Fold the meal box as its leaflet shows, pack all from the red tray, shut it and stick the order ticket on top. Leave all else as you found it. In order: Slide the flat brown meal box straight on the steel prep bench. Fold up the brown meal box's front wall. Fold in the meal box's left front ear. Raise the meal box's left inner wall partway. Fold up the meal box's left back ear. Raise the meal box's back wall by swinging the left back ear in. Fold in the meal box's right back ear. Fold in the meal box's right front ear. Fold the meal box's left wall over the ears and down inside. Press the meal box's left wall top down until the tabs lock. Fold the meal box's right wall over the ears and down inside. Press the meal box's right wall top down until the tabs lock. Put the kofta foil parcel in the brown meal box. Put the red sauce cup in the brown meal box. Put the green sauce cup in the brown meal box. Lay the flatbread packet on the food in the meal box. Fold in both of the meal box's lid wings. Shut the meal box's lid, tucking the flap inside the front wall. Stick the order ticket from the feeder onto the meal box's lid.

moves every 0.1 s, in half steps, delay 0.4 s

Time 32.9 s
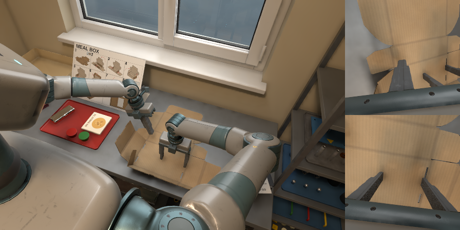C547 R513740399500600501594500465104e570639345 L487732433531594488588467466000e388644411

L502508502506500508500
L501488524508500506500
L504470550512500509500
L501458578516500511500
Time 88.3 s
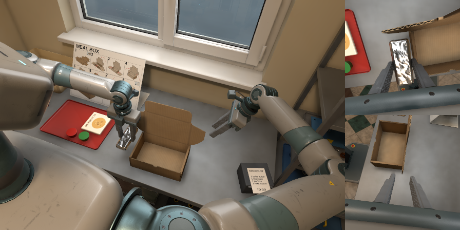C547 R551688405453587513532503595040e600623312 L463714411500600500594500466050e381627417

hold
hold
hold
hold
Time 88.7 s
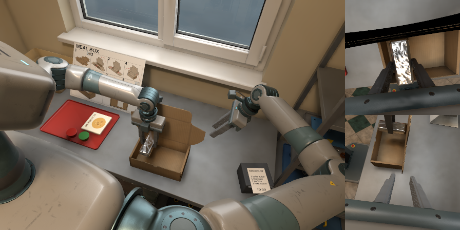C547 R551689405453587513532503595040e600623312 L486715405500600499595500468050e404630416

hold
L498496498502498500500
L498504498
L496544498
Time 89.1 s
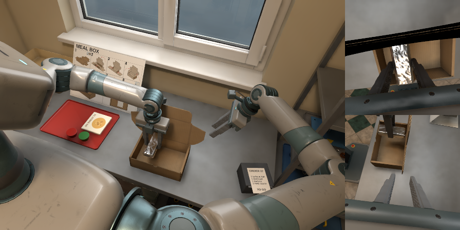C547 R551688405453587513532503595040e600623312 L489716405500600500595500468050e406631415

L494588496500498502500
L494608494
L494600496
L496572498e511538482
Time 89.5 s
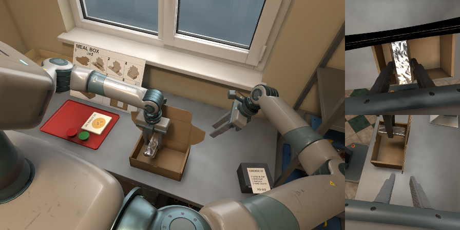C547 R551688405453587513532503595040e600623312 L489717405500600500595500469050e406631415

L496548498
hold
hold
hold
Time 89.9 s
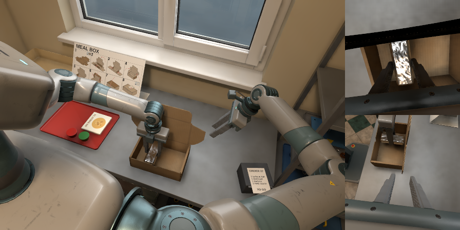C547 R551689405453587513532503595040e600623312 L489733404499600500595501470050e408640412

hold
L498498500
hold
L498498500500498500515
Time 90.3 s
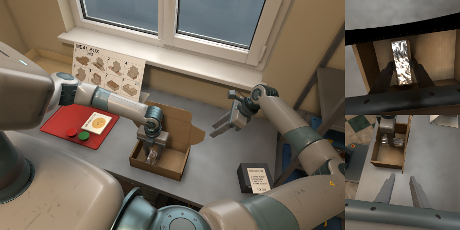C547 R551688405453587513532503595040e600623312 L489737404499600500595501470050e409643410

hold
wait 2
L496490498
L488446499
L474400501500502500500
